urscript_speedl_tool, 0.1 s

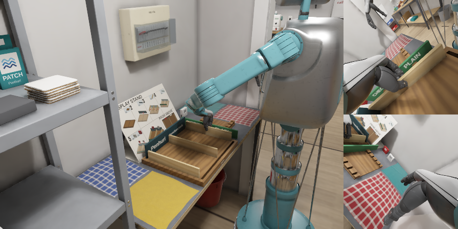R 462 530 1552, 0 100 0, -92 0 40, 96, tips 15 -12 123, 21 106 124, 4 106 125. L 168 671 1255, 3 100 4, -57 5 -82, 4, tips 15 -38 124, 21 -57 125, 4 -57 125. Base. Camera 742, -2 42 91, 100 4 0

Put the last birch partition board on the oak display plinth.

speedl(in_tool([0.000, 0.000, 0.000, 0.00, 0.00, 0.00]), a=5) # right
rq_move(0) # right
set_thumb([0.000, 0.000, 0.000]) # right
set_index([0.000, 0.000, 0.000]) # right
set_middle([0.000, 0.000, 0.000]) # right
speedl(in_tool([-0.001, 0.001, 0.014, 0.00, 0.00, 0.00]), a=5) # left
rq_move(255) # left
set_thumb([0.000, 0.000, 0.000]) # left
set_index([0.000, 0.000, 0.000]) # left
set_middle([0.000, 0.000, 0.000]) # left
set_base([0.000, 0.000, 0.00])
